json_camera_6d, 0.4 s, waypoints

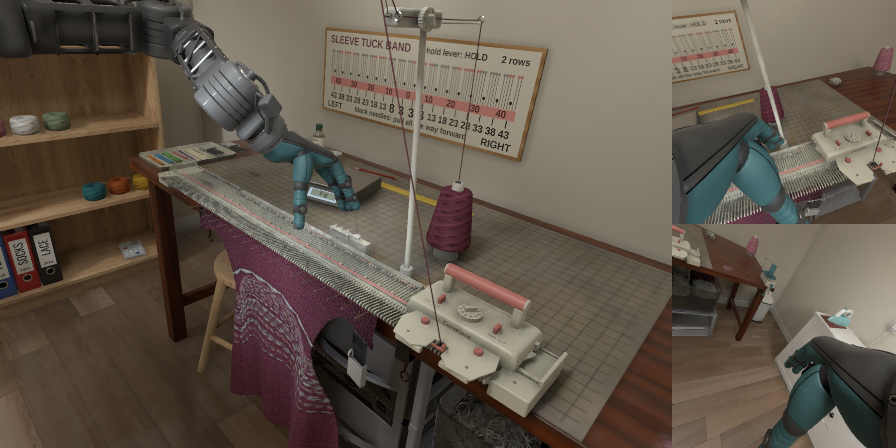R -293 231 -16, -6 90 43, 100 8 -3, 96, tips 15 -12 123, 21 106 124, 4 106 125, -13 107 122. L -13 -19 693, 26 96 11, -71 27 -65, 96, tips 15 12 123, 21 -104 125, 4 -106 125, -13 -106 122. Base. Camera 1224, 6 -90 -43
{"right": {"position": [-0.293, 0.231, -0.016], "rotation": [0.065, -0.430, 0.900, 0.996, 0.078, -0.034], "gripper": 0.096, "thumb": [0.015, -0.012, 0.123], "index": [0.021, 0.106, 0.124], "middle": [0.004, 0.106, 0.125], "ring": [-0.013, 0.107, 0.122]}, "left": {"position": [-0.013, -0.019, 0.693], "rotation": [0.656, -0.089, -0.750, -0.710, 0.266, -0.652], "gripper": 0.096, "thumb": [0.015, 0.012, 0.123], "index": [0.021, -0.104, 0.125], "middle": [0.004, -0.106, 0.125], "ring": [-0.013, -0.106, 0.122]}, "base": [0.000, 0.000, 0.000]}

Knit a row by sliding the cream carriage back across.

{"done": true}
